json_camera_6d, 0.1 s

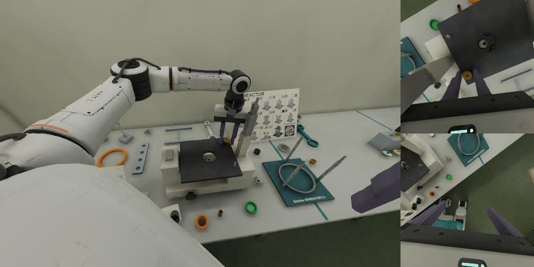R 288 124 160, 0 74 67, 81 40 -44, 128. L 117 32 589, 0 74 67, -99 -10 11, 36. Base. Head 36 42. Camera 1360, 0 -74 -67
{"right": {"position": [0.288, 0.124, 0.160], "rotation": [0.589, -0.541, 0.600, 0.808, 0.395, -0.437], "gripper": 0.128}, "left": {"position": [0.117, 0.032, 0.589], "rotation": [-0.153, 0.663, -0.733, -0.988, -0.103, 0.112], "gripper": 0.036}, "base": [0.000, 0.000, 0.000], "head": [0.630, 0.734]}

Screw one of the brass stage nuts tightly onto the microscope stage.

{"right": {"position": [0.287, 0.124, 0.160], "rotation": [0.589, -0.542, 0.600, 0.808, 0.395, -0.437], "gripper": 0.128}, "left": {"position": [0.117, 0.032, 0.589], "rotation": [0.212, 0.655, -0.725, -0.977, 0.141, -0.158], "gripper": 0.041}, "base": [0.000, 0.000, 0.000], "head": [0.629, 0.734]}
